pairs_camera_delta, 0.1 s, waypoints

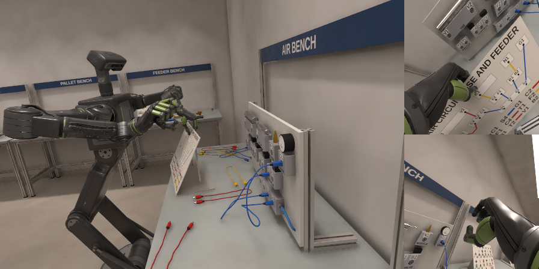R -72 -53 779, 94 26 -20, 14 -87 -47, 14, tips 18 26 106, 17 68 108, 6 43 74, -10 40 66, -22 39 60. L -64 -9 1298, 6 97 25, -99 3 14, 0, tips 18 -43 123, 20 -58 125, 5 -53 125, -12 -49 121, -27 -53 108. Base. Camera 554, -11 -96 -25

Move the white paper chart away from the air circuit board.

R: position x=+0 y=+0 z=+0 thumb thumb_x=+0 thumb_y=+0 thumb_z=+1 index index_x=+0 index_y=+0 index_z=+0 middle middle_x=+0 middle_y=+0 middle_z=+0 ring ring_x=+0 ring_y=+0 ring_z=+0 little little_x=+0 little_y=+0 little_z=+0 | L: position x=-1 y=+0 z=+0 rotation rx=+0.2 ry=+0.5 rz=-1.0 grip=+1 thumb thumb_x=+0 thumb_y=+2 thumb_z=+0 index index_x=+0 index_y=-1 index_z=+0 middle middle_x=+0 middle_y=-2 middle_z=+0 ring ring_x=+0 ring_y=-2 ring_z=+0 little little_x=+0 little_y=-2 little_z=+0 | base forward=+0 left=+0 turn_left=+0.1
